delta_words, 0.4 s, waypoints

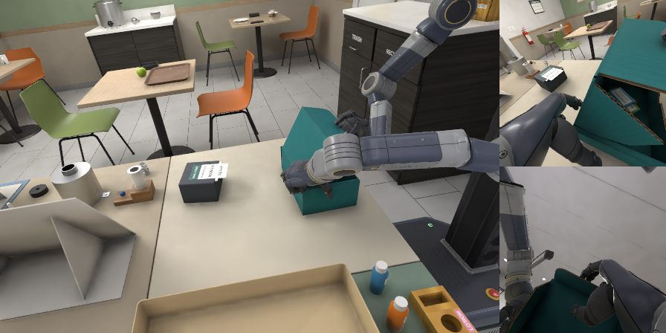R 197 398 691, -90 -18 -39, 19 -98 3, 46, tips 15 18 124, 24 78 124, 6 80 124, -10 41 61, -22 40 56. L 107 498 601, 22 93 28, 79 1 -62, 96, tips 15 10 123, 25 -101 126, 7 -105 125, -10 -40 66, -21 -39 60. Base. Camera 1363, -6 57 82, 99 11 0

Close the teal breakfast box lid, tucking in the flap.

R right 1 away 1 tipaway 0t500498500i500498501m500497501r500500503l501500503 L right 1 tipaway 0t500500501i499504501m500500500r500500500l500500500 B500500500
